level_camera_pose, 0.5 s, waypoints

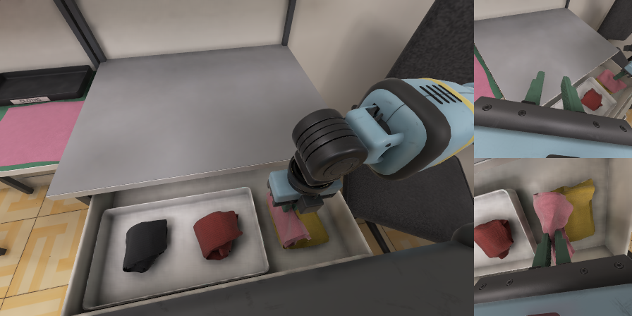R 114 404 157, 0 100 0, 99 0 17, 9. L -333 179 178, 49 51 71, 82 -1 -57, 30. Base. Head -10 55. Camera 511, 0 82 57, 100 0 0
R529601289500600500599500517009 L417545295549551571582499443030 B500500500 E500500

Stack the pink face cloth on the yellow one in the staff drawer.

R529606290500600501599500517004
